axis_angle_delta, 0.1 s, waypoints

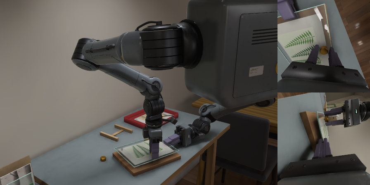R 401 -16 41, -8 99 -13, -1 13 99, 4. L 332 94 56, -1 0 -100, -95 32 0, 36. Base. Camera -593 636 682, 84 -43 -32, -46 -89 -1

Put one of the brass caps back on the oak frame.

right position: 0.0 0.0 -0.1; rotation: 0.88 0.45 0.14 0.3; gripper: 0.4
left position: 0.0 -0.1 0.0; rotation: 0.01 0.00 1.00 39.2
base: 0.0 0.0 0.0
